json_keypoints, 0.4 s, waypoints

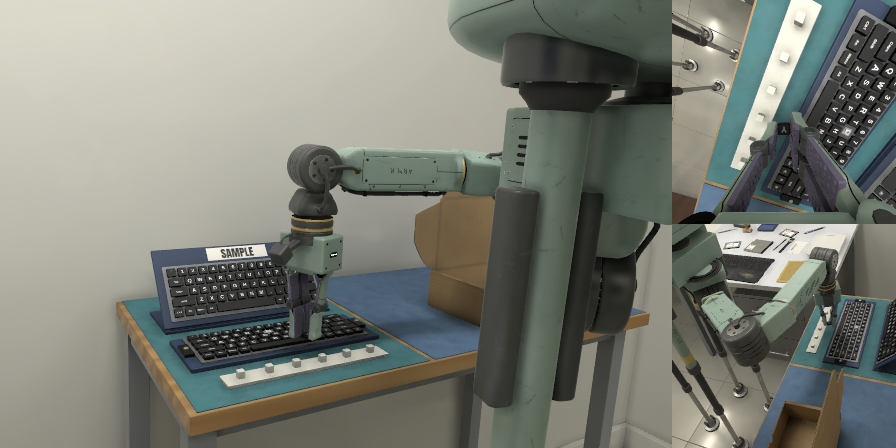R 548 201 42, 0 0 -100, 80 60 0, 15. Camera -260 420 352, 94 -30 -17, -29 -95 5
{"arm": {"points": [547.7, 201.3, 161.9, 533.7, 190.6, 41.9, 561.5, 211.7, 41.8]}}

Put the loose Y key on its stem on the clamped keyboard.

{"arm": {"points": [612.8, 235.3, 160.6, 612.3, 220.5, 40.7, 613.6, 249.5, 40.6]}}
